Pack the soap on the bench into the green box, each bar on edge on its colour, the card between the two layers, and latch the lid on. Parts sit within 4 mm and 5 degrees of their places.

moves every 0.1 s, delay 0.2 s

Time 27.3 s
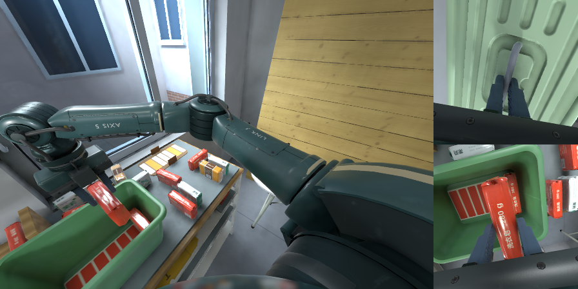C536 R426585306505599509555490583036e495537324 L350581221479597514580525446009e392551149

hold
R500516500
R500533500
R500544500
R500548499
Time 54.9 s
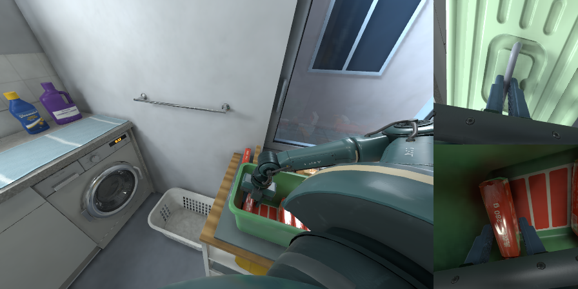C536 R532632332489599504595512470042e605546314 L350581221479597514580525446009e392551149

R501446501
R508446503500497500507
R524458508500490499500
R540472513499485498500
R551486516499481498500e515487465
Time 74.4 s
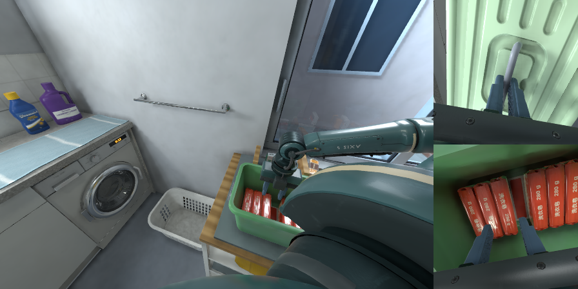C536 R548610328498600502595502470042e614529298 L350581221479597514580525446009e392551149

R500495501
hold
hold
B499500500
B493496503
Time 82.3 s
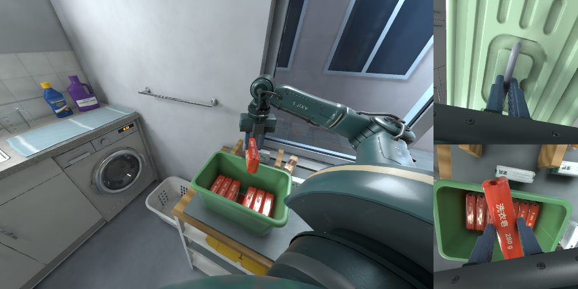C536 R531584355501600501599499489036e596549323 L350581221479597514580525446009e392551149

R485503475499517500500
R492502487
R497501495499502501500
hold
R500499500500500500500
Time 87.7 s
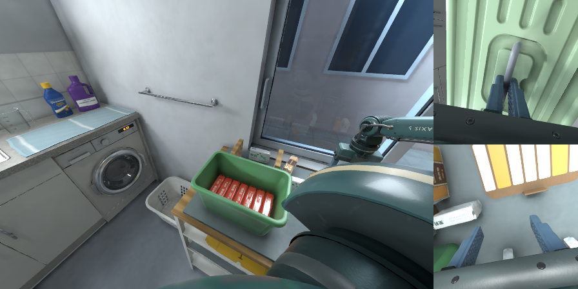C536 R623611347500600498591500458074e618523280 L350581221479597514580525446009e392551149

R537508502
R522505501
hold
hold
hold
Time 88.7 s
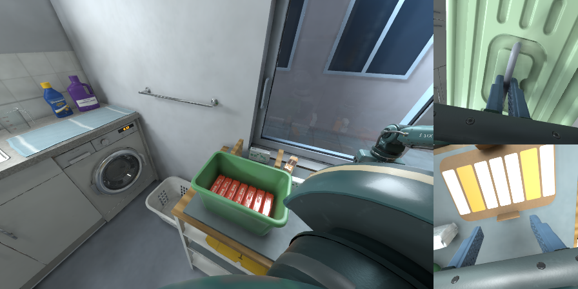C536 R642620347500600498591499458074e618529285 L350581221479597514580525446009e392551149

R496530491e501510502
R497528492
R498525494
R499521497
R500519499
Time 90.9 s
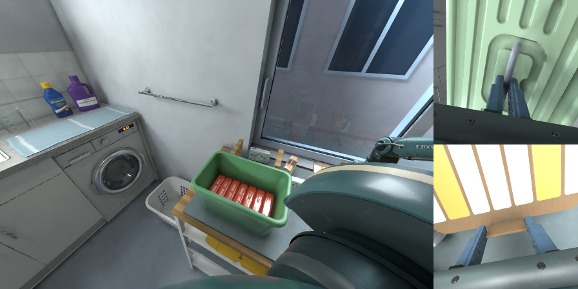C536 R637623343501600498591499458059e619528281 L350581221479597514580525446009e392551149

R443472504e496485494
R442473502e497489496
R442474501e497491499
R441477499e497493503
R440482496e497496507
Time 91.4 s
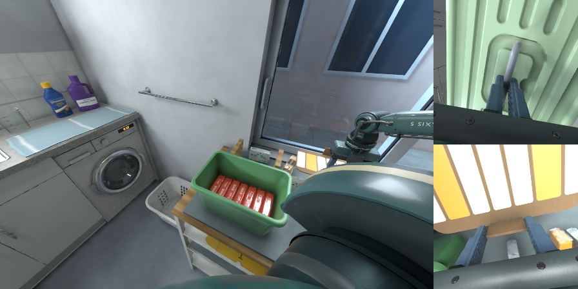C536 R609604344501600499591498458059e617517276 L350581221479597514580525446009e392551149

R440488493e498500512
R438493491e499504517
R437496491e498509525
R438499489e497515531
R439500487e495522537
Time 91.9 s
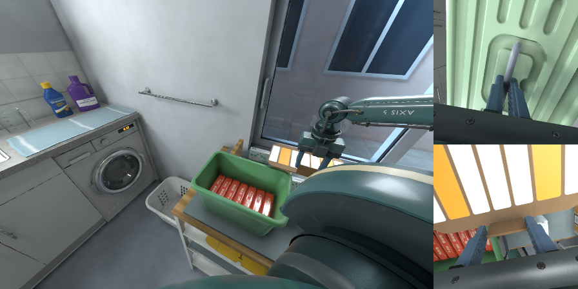C536 R576595341501600499591499458059e615516282 L350581221479597514580525446009e392551149

R440500486e492529543
R440500483e486540549
R441501482
R442501481
R445500481500501501500e453562552
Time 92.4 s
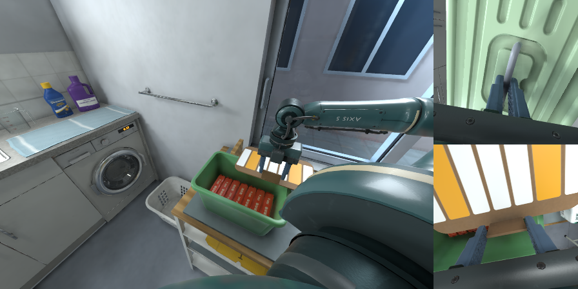C536 R542593333501600500591499458059e611530304 L350581221479597514580525446009e392551149

R455500484e454543539
R467499488
R482500493
hold
hold
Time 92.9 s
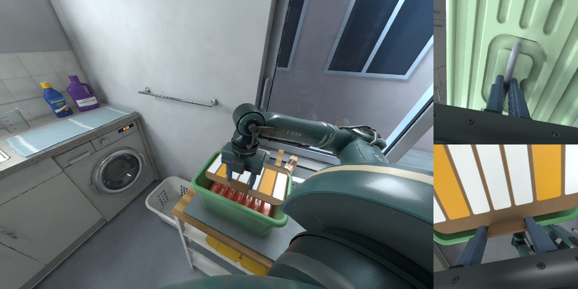C536 R516593324501600501590500457059e589558328 L350581221479597514580525446009e392551149

hold
hold
hold
R500501500
hold
hold
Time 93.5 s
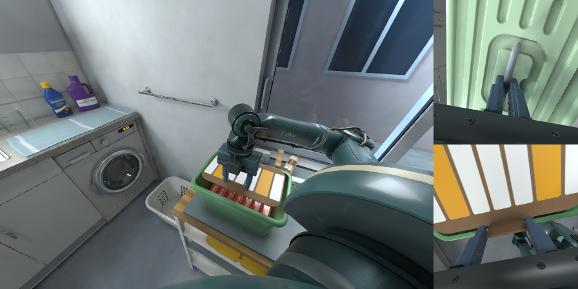C536 R515593323501600501591500458059e587559329 L350581221479597514580525446009e392551149

hold
R500516500
R500531500
R501537500501499499500
R500536500
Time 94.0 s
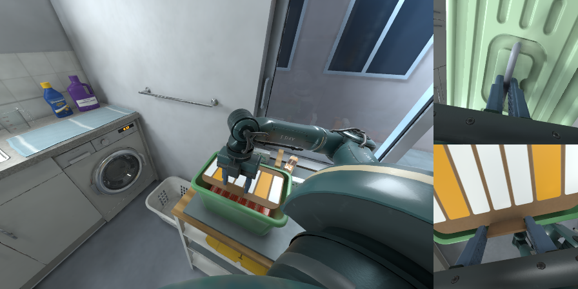C536 R514598323501600501591500458059e587560328 L350581221479597514580525446009e392551149

R500534500
R500532500
R500527500
R500521500
R501515500
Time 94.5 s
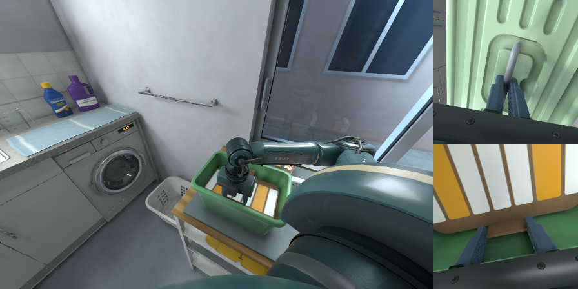C536 R514617323501600501591499459059e589565325 L350581221479597514580525446009e392551149

R501511500
R500506500
R500502500
hold
hold
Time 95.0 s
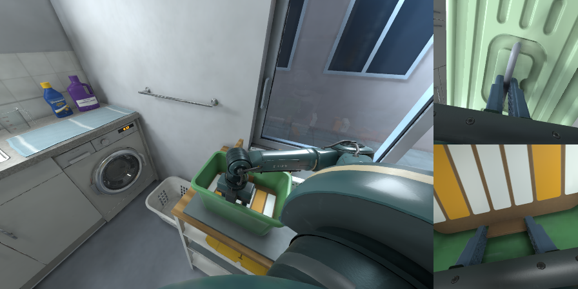C536 R514623323501600502591500459059e590567324 L350581221479597514580525446009e392551149

R500500500500500500511
hold
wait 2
R500490500
R500473500
R502459505500502500500
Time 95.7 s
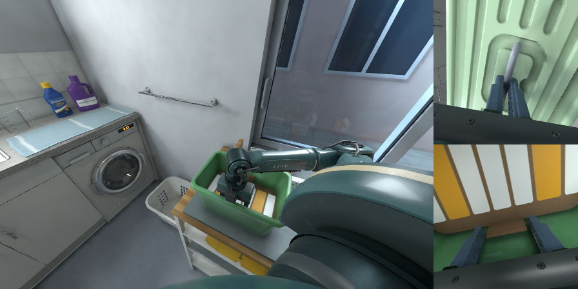C536 R514623323501600502591500459070e590567324 L350581221479597514580525446009e392551149

R506454512500505500500
R514461524500512501479
R523477540501520501500
R528490550501524502500
R530497553502525502500
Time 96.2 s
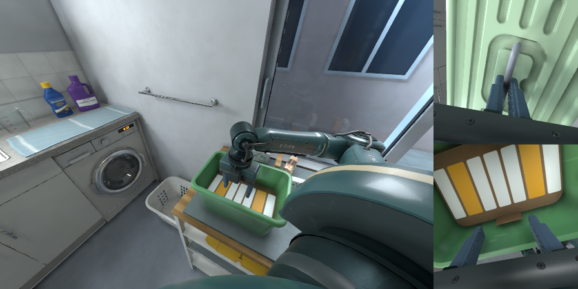C536 R518604329501600502587500450066e592559325 L350581221479597514580525446009e392551149

R530499553502526501500
R530499554502526501500
R530501553503525501500
R531503554503526501500
R530506553503526501500
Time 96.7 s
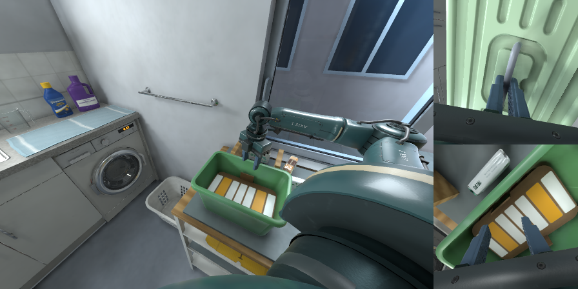C536 R533601358499600504553504416049e600550319 L350581221479597514580525446009e392551149

R530510554504526500500
R529514553503525499500
R528517552503525500500e480514515
R529520552504525500500
R529520551504524499500
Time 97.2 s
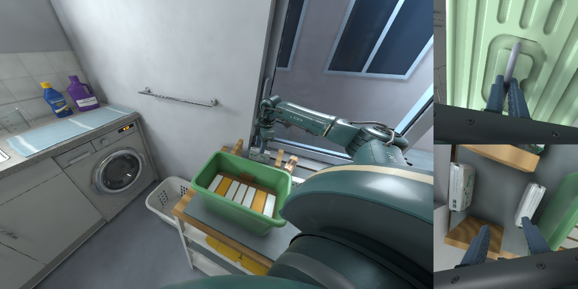C536 R549605388501600509507509401049e595555323 L350581221479597514580525446009e392551149

R525519544502521498500
R518514533502516498500
R510508520502509499500
R504504509501504499500
R500501503501501499500
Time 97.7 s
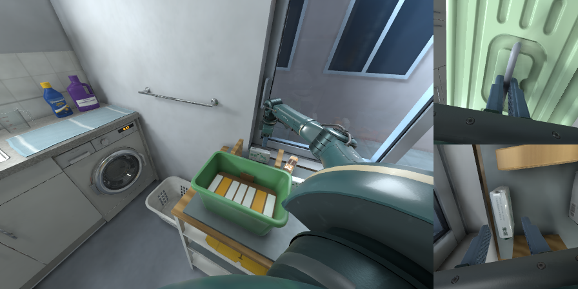C536 R563614413506599512467513407049e579561333 L350581221479597514580525446009e392551149

hold
hold
R495511501
R490521503
R490524503
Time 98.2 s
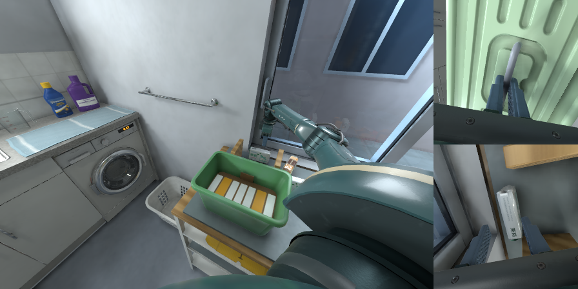C536 R563614415507599513463515408049e576561334 L350581221479597514580525446009e392551149

R493522503
R496520503
R498518503
R500517502
R501515501
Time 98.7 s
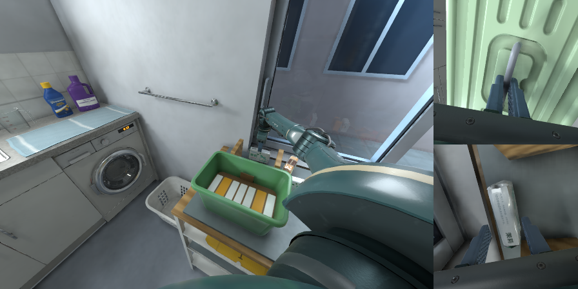C536 R559626417507599513463515408049e570565336 L350581221479597514580525446009e392551149

R500509501
hold
hold
R500499500500500500460
R500500500500500500460
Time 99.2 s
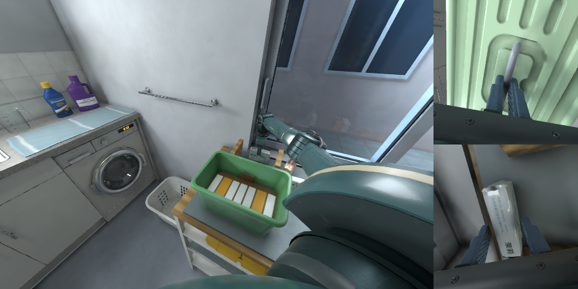C536 R559632418507599513464515408049e566567336 L350581221479597514580525446009e392551149

R500500500500500500460
R500500500500500500461
hold
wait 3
R500480500
R499459500
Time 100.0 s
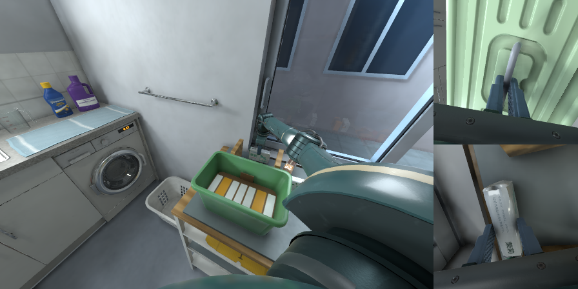C536 R559632418507599513464515408036e566567336 L350581221479597514580525446009e392551149

R496444497500497500500
R490440491500493500500
R479445481501486500500
R468454470501479500500
R462462463500474500500
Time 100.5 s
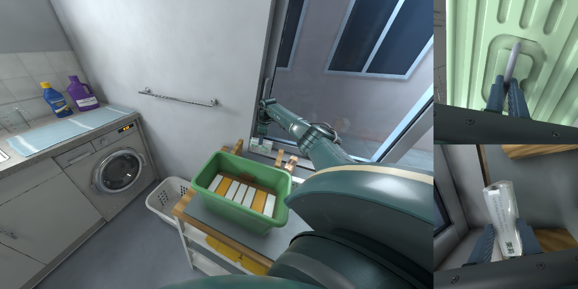C536 R557611416507599513468515406036e574560335 L350581221479597514580525446009e392551149

R459465461499472501500
R457470460499472501500
R456473458500471501500
R455480456500469501500
R453486455500468501500
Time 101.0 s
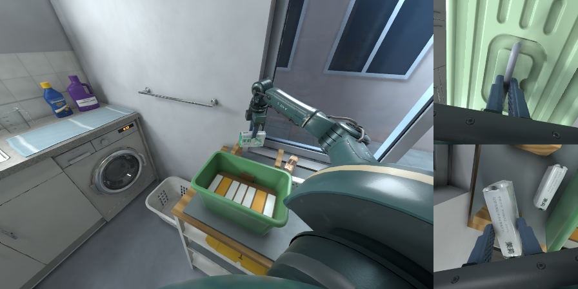C536 R538590396500599515514515402036e584556331 L350581221479597514580525446009e392551149

R452493455500468501500
R451497454500468501500
R452499454500468501500
R453499456500469501500
R463499465500475501500
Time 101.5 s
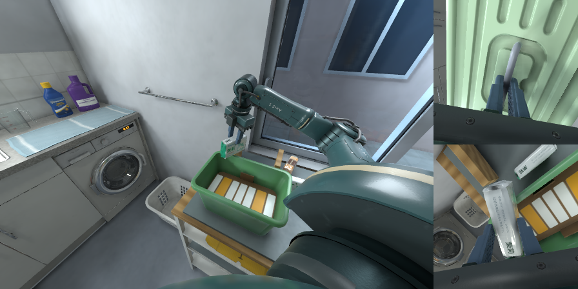C536 R513584371491599513566516426036e582557332 L350581221479597514580525446009e392551149

R474498475500482501500e486495507
R487498487500491501500e494492504
R496499496
hold
R500499500500500500500
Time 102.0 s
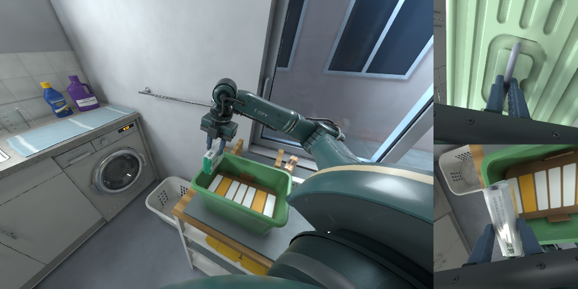C536 R496584354486599509590516458036e574558336 L350581221479597514580525446009e392551149

R500502500500500501500
R500516501502500505500
R501532501505500509500
R501540500504500507500
R501542499
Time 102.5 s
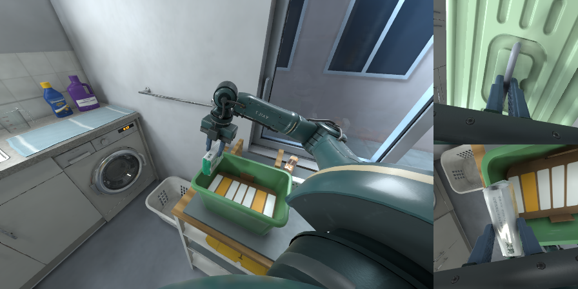C536 R496587354483598510589520459036e576559335 L350581221479597514580525446009e392551149

R500537499
R500531499
R501522499
R500515500
R499508501
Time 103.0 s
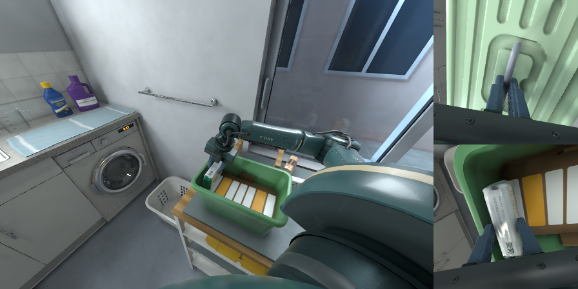C536 R496608353477596512588526460036e583564330 L350581221479597514580525446009e392551149

hold
hold
hold
R500499500500500500500
hold
hold
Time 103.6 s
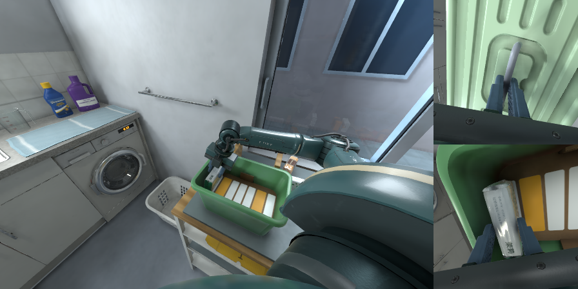C536 R496613353477597512588526460036e583566329 L350581221479597514580525446009e392551149

hold
R500500500500500500510
R500500500500500500506
hold
hold
R503495501500500501500
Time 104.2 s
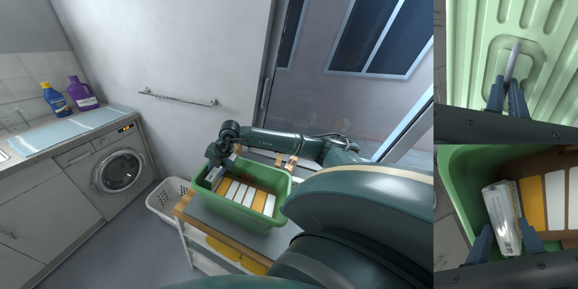C536 R496612353478597513588526460043e583566329 L350581221479597514580525446009e392551149

R511479504500500500500
R523469509499502498500
R540474516498503496500
R554484522498503496515
R560490525498504496500
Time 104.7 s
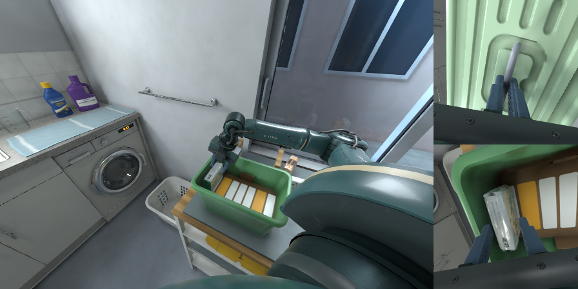C536 R502605355478597512587525458042e586561328 L350581221479597514580525446009e392551149

R560496525497504496500
R560502525497504496500
R560506525498504496500
R560508525498504496500
R559510524498504496500
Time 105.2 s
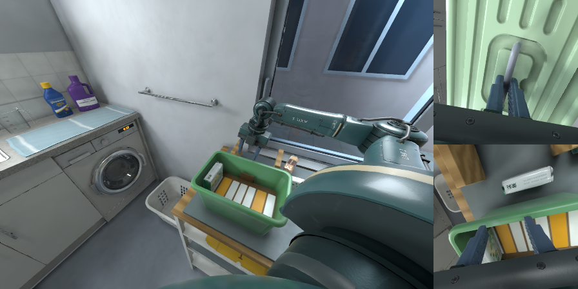C536 R533601369487599508586516451057e601548319 L350581221479597514580525446009e392551149

R559512524498504496500
R559512525498504496500
R558512525497504496500
R558513524497504496500
R559513524498504496500
